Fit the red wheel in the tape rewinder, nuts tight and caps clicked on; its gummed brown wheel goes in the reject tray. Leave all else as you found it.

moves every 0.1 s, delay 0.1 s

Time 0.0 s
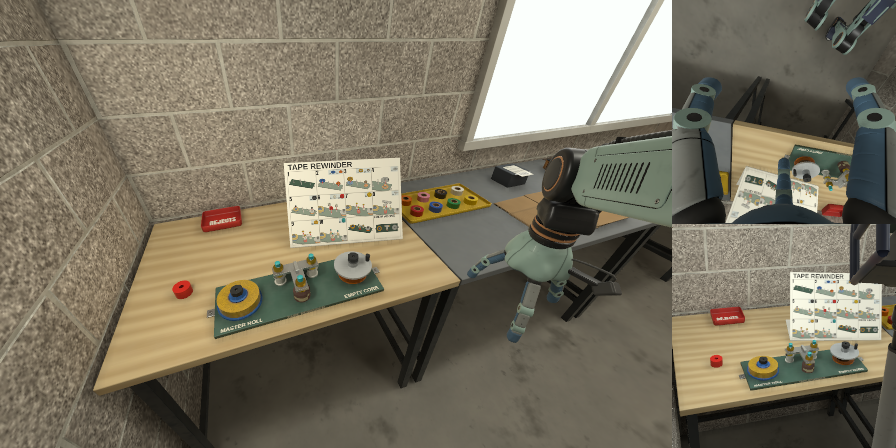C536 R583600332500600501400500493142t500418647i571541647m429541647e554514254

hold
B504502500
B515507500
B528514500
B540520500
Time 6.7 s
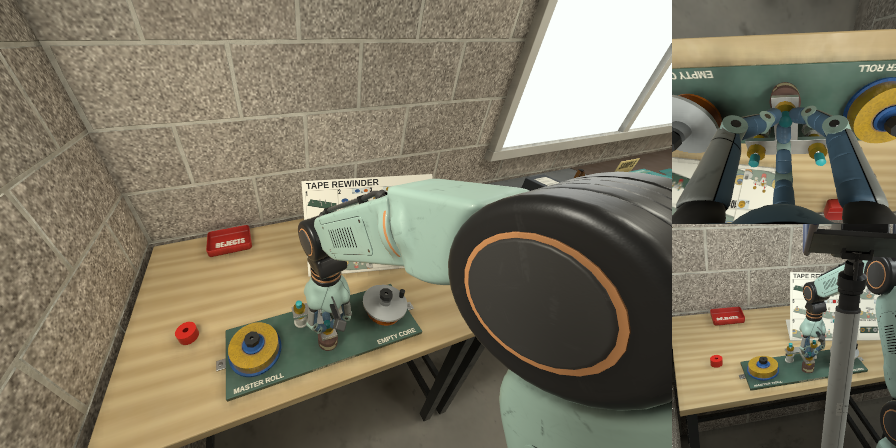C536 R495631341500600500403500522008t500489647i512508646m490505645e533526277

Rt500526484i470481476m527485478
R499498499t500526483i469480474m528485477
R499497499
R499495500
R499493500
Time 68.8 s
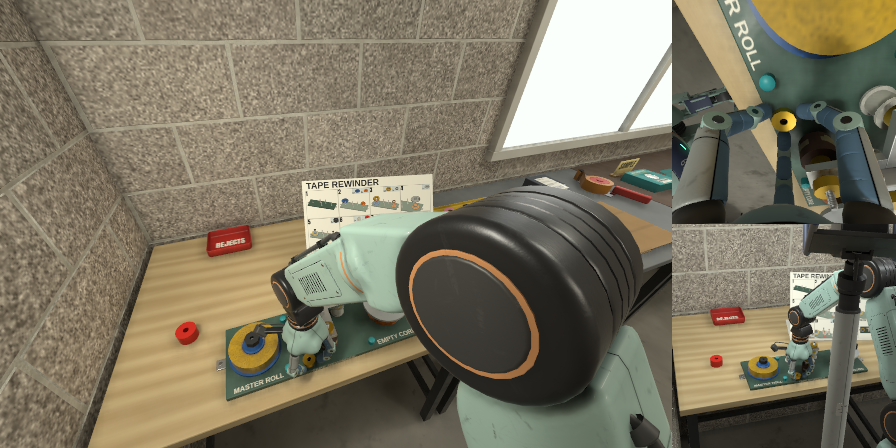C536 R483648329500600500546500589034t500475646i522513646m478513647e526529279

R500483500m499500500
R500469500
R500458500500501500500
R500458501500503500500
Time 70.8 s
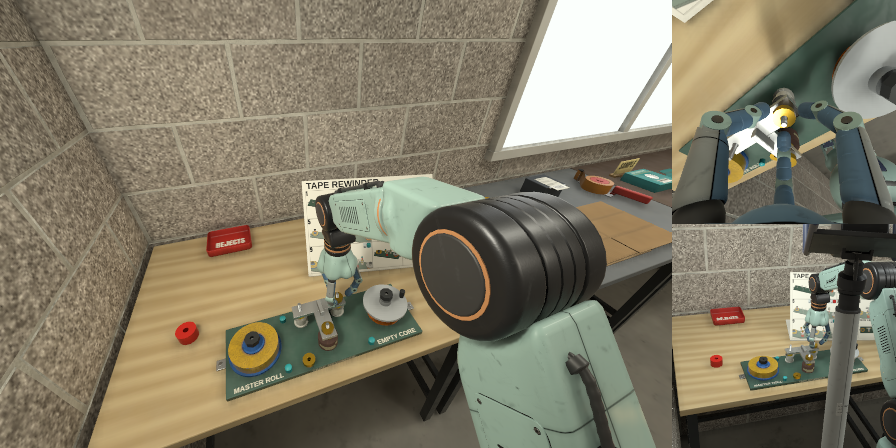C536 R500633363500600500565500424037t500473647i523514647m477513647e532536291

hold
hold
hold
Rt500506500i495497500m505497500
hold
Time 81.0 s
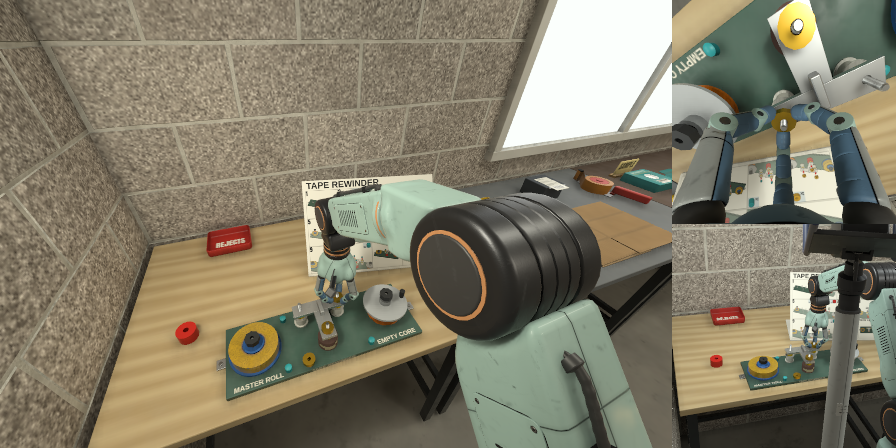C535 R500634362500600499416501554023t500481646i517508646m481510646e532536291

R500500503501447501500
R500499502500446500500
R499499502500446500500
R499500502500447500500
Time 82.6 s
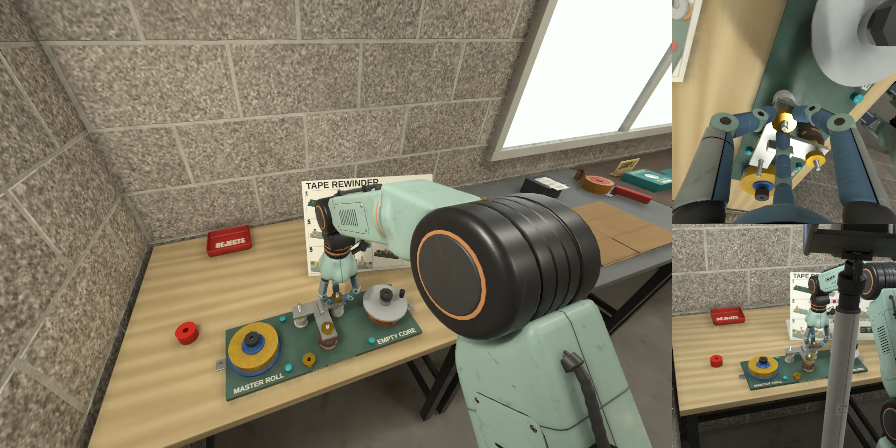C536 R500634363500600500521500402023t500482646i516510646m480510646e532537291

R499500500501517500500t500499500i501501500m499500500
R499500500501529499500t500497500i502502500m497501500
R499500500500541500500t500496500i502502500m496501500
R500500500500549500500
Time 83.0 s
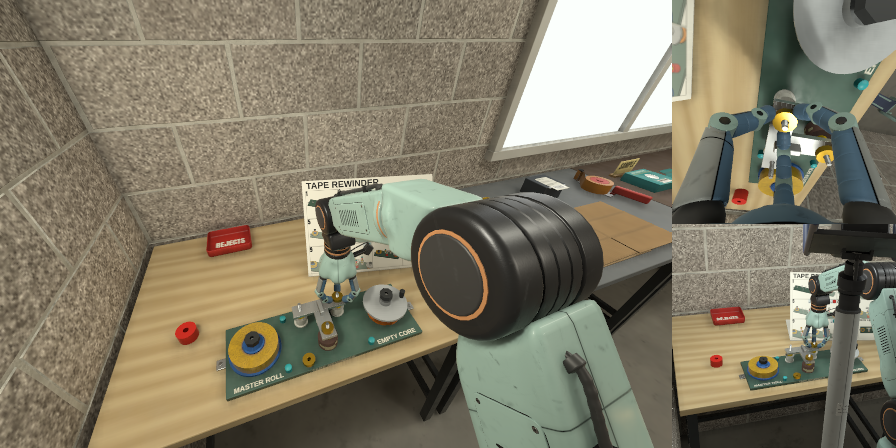C535 R500634363500600500496500400028t500480646i519510647m479511647e532536291

R500500500500552500500m499500500
R500500500500554500500i499501499m501499500
R500500500500554500500
R500500500500554500500
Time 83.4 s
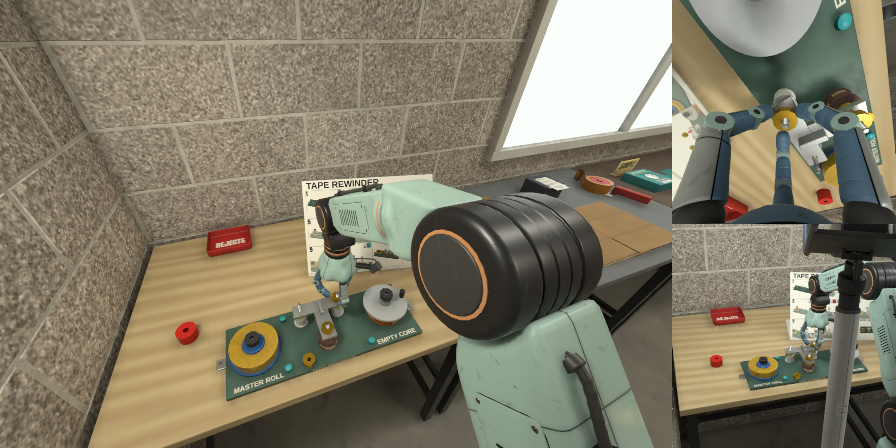C536 R500634363500600500427500432032t500477646i521512647m477512647e532536291

R500500500500554499500
R500500500500554499500
R500500500500554500500
R500500500500554500500
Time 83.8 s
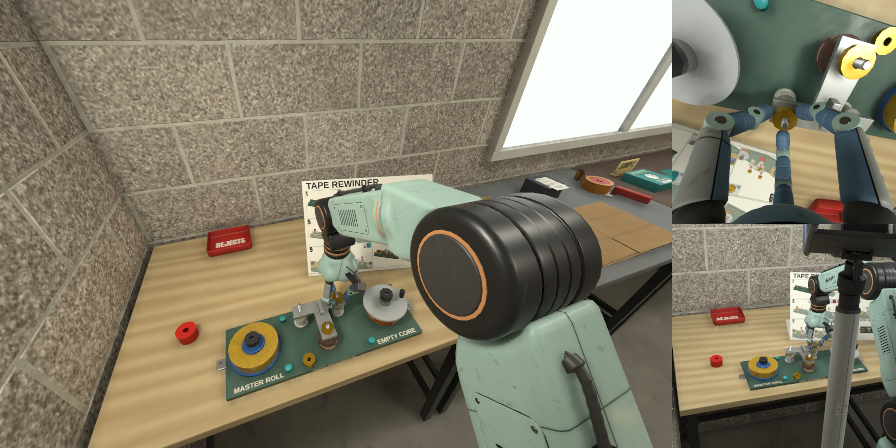C536 R500634363500600500400500507031t500477646i520512646m478511647e532536291

R500500500500553500500
R500500500500553500500
R500500500500554500500t500499500i501500500m500501500
R500500500500554500500
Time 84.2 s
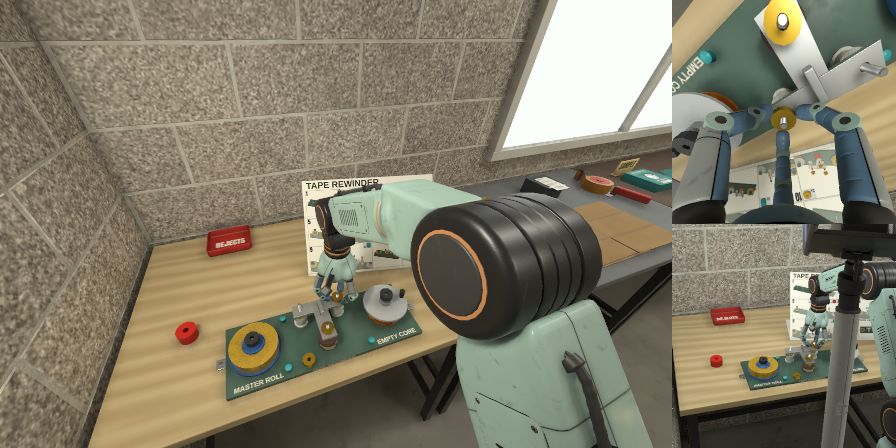C536 R500634363500600500437500578031t500477646i520512646m478511647e532536291

R500500500500554499500
R500500500500554499500t500499500i501500500
R500500500501553500500
R500500500501553500500m500501500
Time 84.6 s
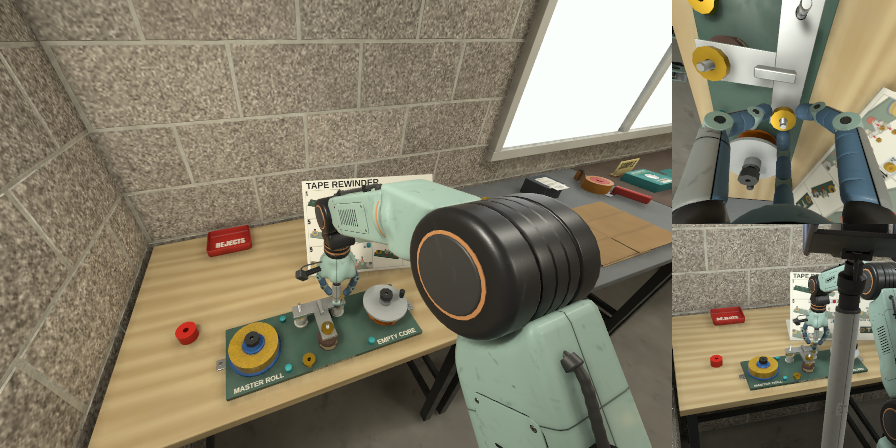C536 R500634363500600499514500599033t500476646i521512646m478512647e532537291

R500500500500554500500t500499500
R500500500500554500500
R500500500500554500500
R500500500500554500500
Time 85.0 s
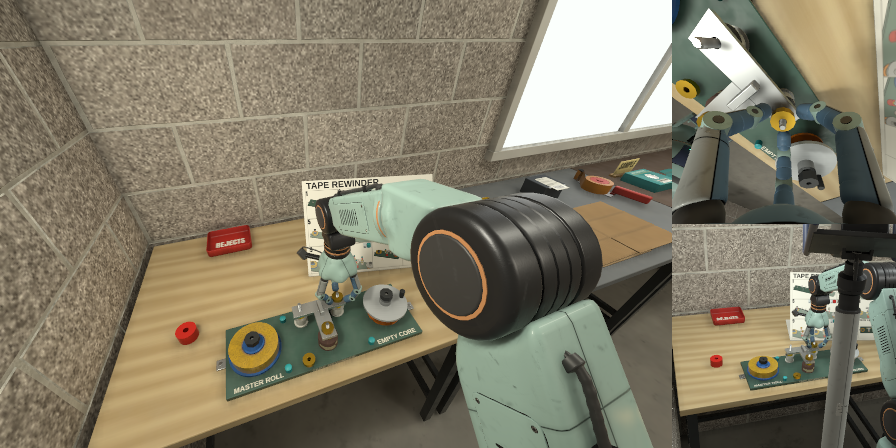C536 R500634363500600500582500558034t500475646i521512646m478513647e532536291

R500500500500553499500
R500500500500554499500
R500500500501554500500
R500500500501552500500
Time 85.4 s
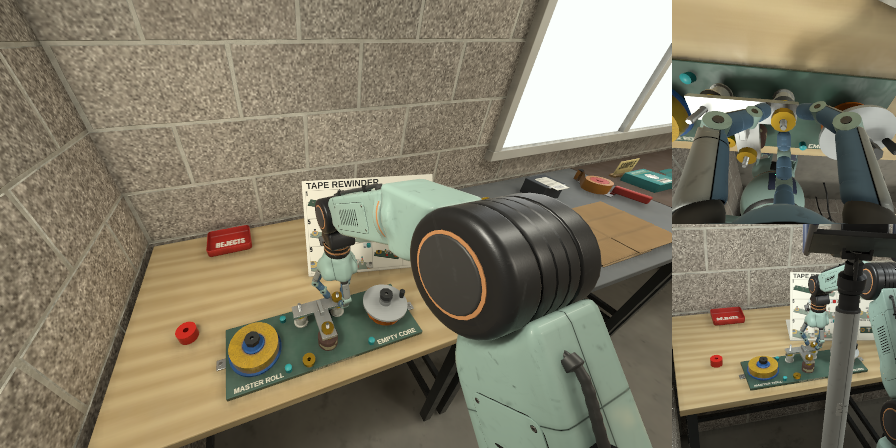C536 R500634363500600500598500480034t500475646i521512646m478513647e532536291

R500500500500545500500
R500500500500535500500
R500500500500519500500
hold
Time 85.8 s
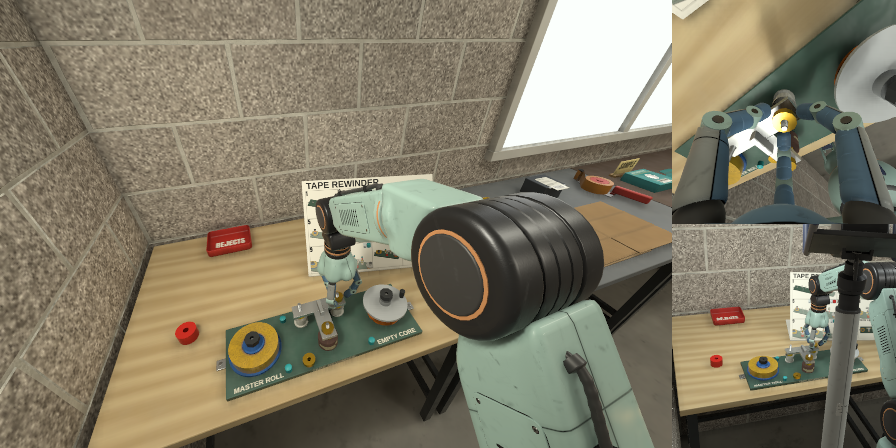C536 R500634363500600500561500421034t500475646i521512646m478513647e532536291

hold
Rt500504500i497498500m504497500
R500500500500499500500
R500500500500495500500t500504500m504497500
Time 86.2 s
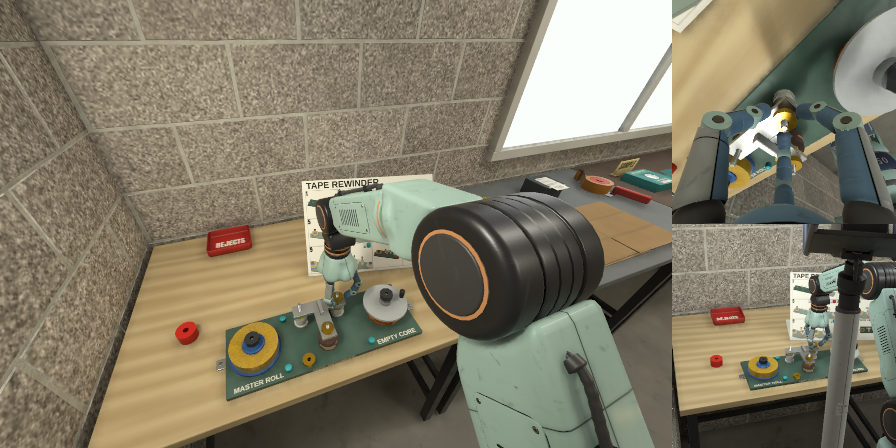C536 R500634363500600500560500420033t500475646i521512646m479512647e532536291

R500500500500489500500t500504500i497498500m500500499
R500500500500480500500t500504500i501500500m500501499
R500500500500471500500t500501500i499500500m503499499
R500500500500460500500t500506497i492495496m512494495
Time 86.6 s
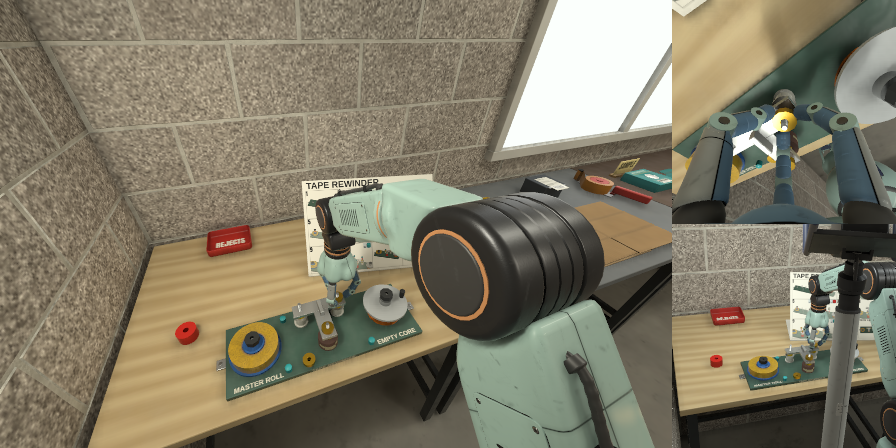C536 R500634363500600500573500431027t500480647i519511647m479511647e532536291

R501500500500452500500t500512494i483490491m520489491
R501500500500448500500t500516492i479488488m524488487
R501500500500446500500i481489489m523489488
R500500501500447500500t500516492
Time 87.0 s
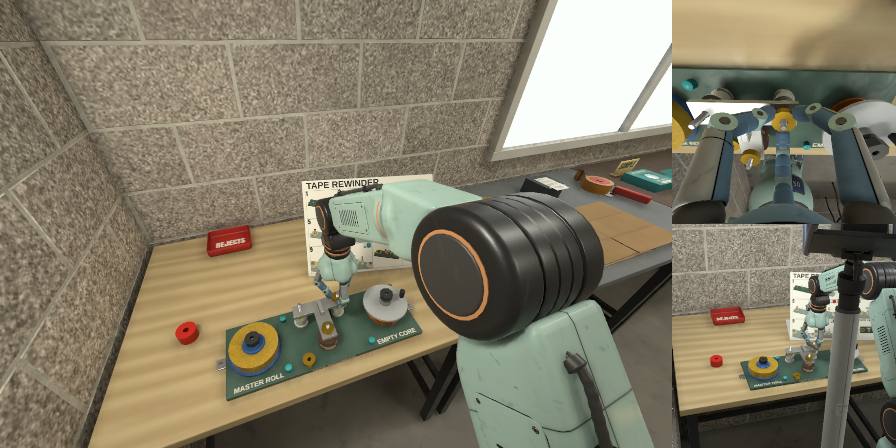C536 R500634363500600500600500503023t500481646i517509645m482509646e532536291

R500499501500446500500m522490488
R501499501500446500500
R501500501500447500500
R501500501500446500500
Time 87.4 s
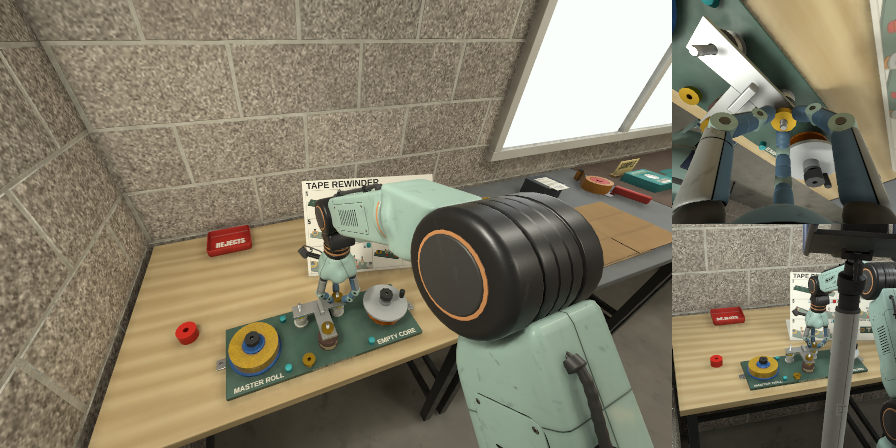C535 R500634363500600500574500568023t500481646i517509645m482509646e532536291

R501499501499446500500
R501499501499447500500
R501500501500447501500
R501499501500446501500
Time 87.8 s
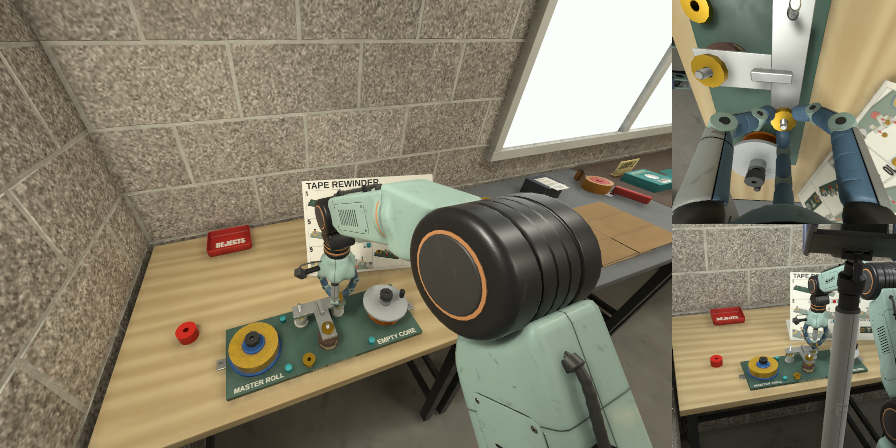C536 R500634363500600500492500600023t500480646i517509645m482509646e532536291

R501499502500446500500m520489489
R500500502500447500500
R500500501500447500500
R500499501500447501500
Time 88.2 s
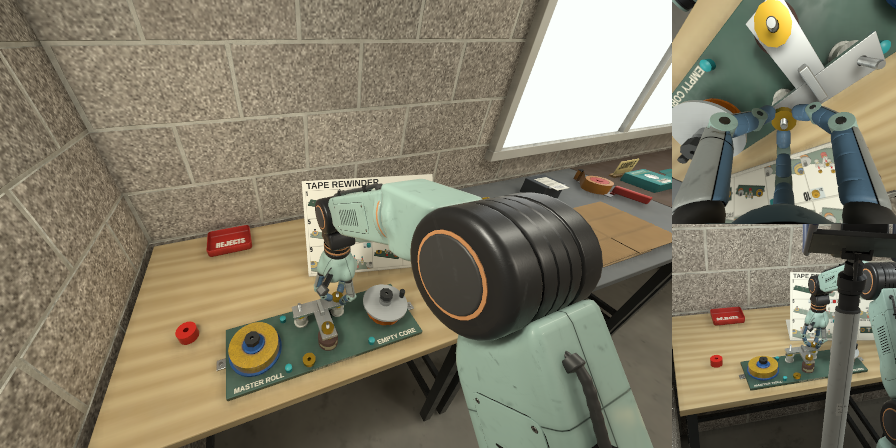C535 R500634363500600500428500570023t500480646i518509646m483509646e532536291

R500499501500447501500i479491489
R500500501500447500500
R500500501500446500500
R500499502500446500500
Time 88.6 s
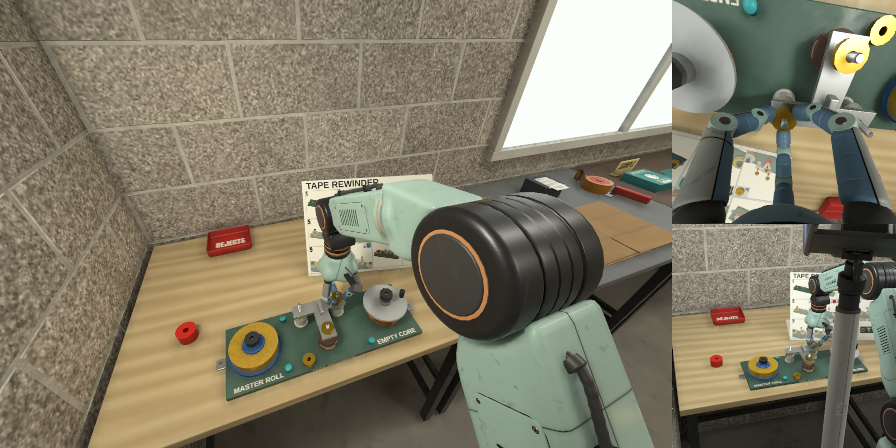C535 R500634363500600500401500486023t500481646i517510646m483509646e532536291

R500499501500447500500
R500500501500447501500
R500500501500447501500
R500500501500447500500
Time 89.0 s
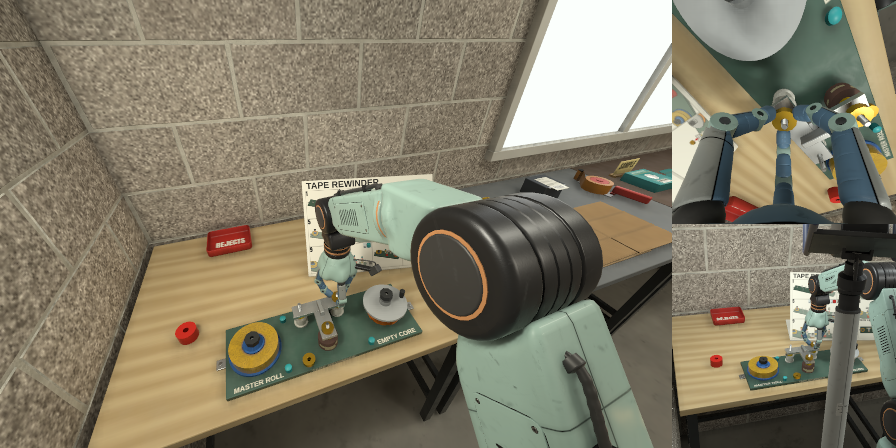C536 R500634363500600500434500424023t500481646i517510646m482509646e532536291

R500500501500448500500
R500500501500455500500
R500500500500466500500
R500500500500481500500
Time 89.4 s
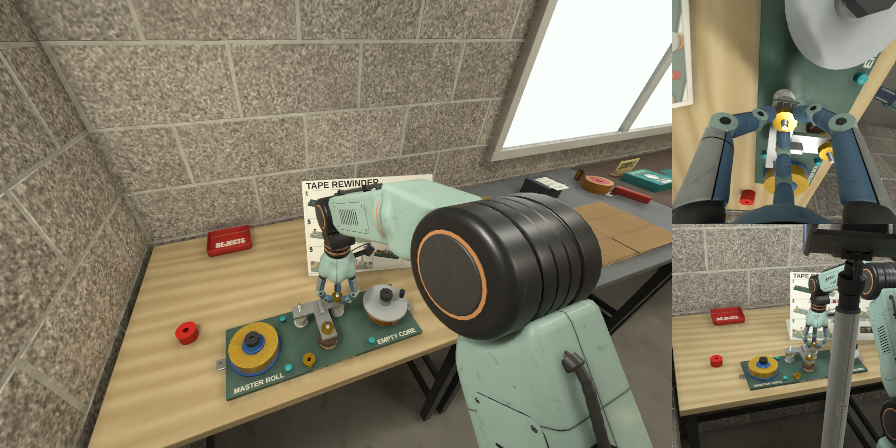C535 R500634363500600500504500400023t500482646i517511646m482509646e532536291

hold
hold
hold
R500500500500502500500t500508496i490494495m511494495
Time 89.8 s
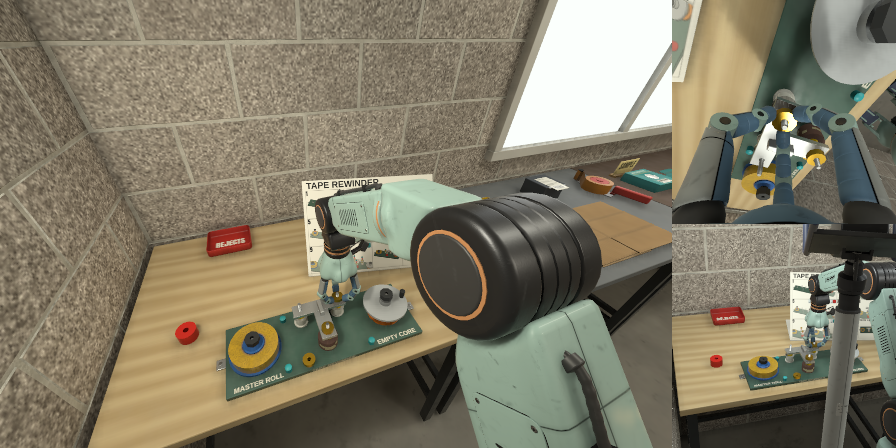C536 R500634363500600500521500402023t500481646i517511646m482509646e532536291

R500500500500506500500t500499500i499500500m501500500
R500500500501517500500t500498500i502501500m498501500
R500500500501528500500t500496500i503502500m497501500
R500500500500540500500
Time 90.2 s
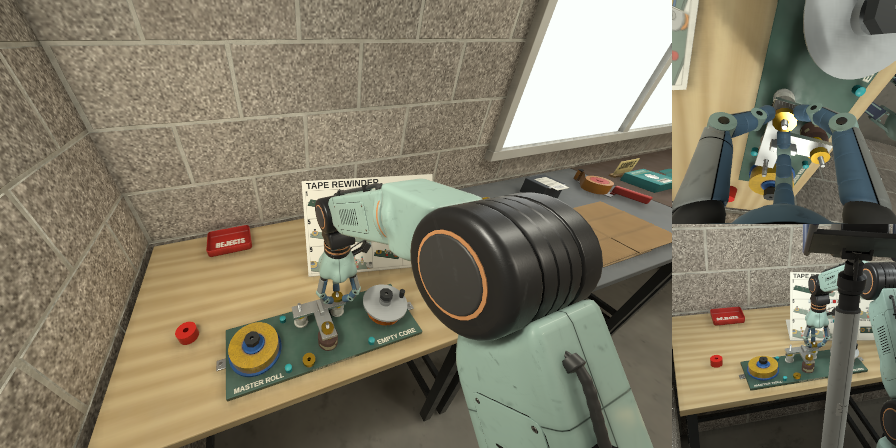C536 R500634363500600500508500400026t500480646i518511646m481511647e532536291

R500500500500550500500t500498500
R500500500500553500500
R500500500500554500500m499501500
R500500500500554500500t500499500i501501500
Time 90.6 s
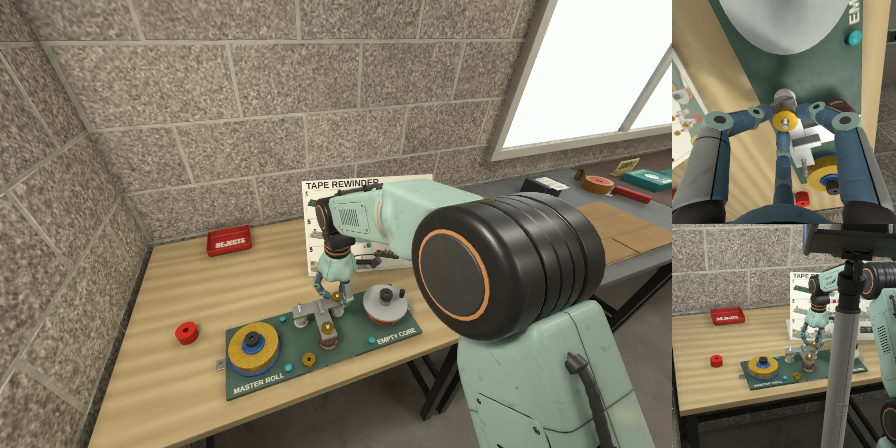C536 R500634363500600500442500419031t500477646i520512646m479511647e532536290

R500500500500554499500
R500500500500553499500t500498501m500501500
R500500500500554500500
R500500500500554500500
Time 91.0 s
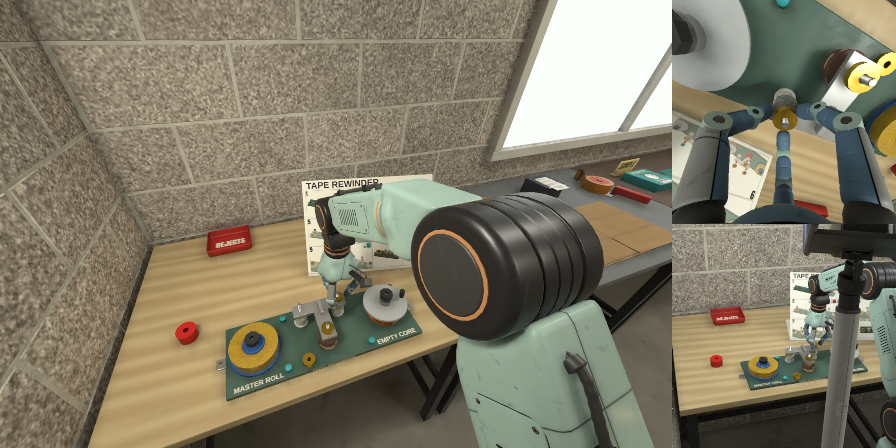C536 R500634363500600500401500487033t500476646i521513646m478512647e532536291

R500500500500553500500
R500500500500553500500
R500500500500554500500
R500500500500554500500
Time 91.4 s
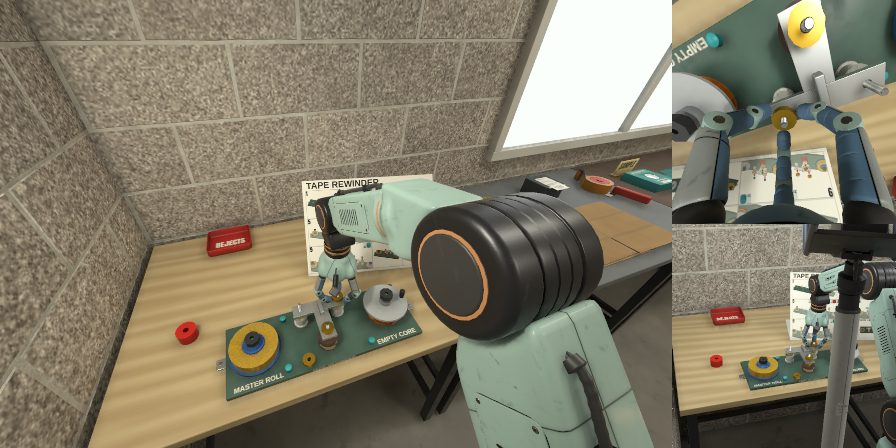C536 R500634363500600500430500571034t500475647i521513646m478512647e532536291

R500500500500553500500
R500500500500554499500
R500500500500554499500
R500500501501554500500
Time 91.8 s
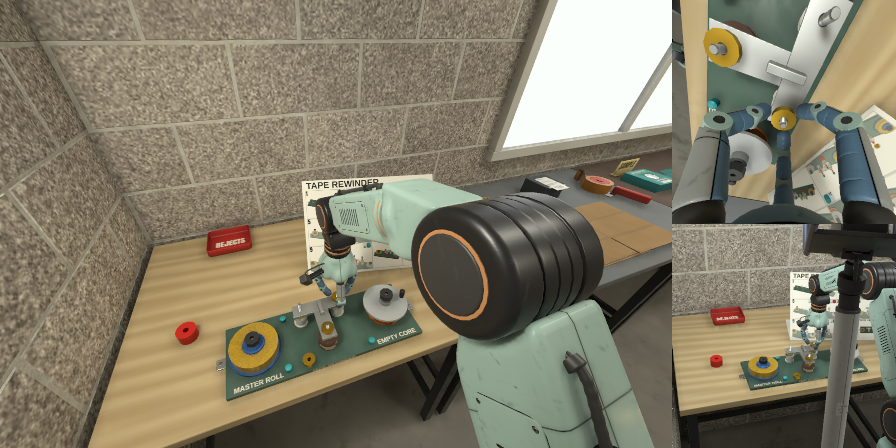C536 R500634363500600500504500600034t500475647i521513646m478512647e532536291

R500500501501554500500
R500500500500553500500
R500500499500554500500
R500500500500554500500
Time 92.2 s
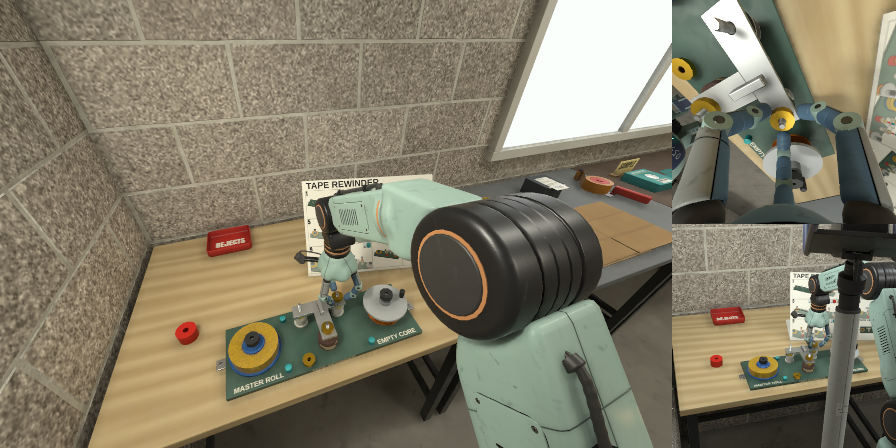C536 R500634363500600500576500565034t500475647i521513646m478512647e532536291

R500500500500554499500
R500500500500554499500
R500500500501554500500
R500500500501553500500
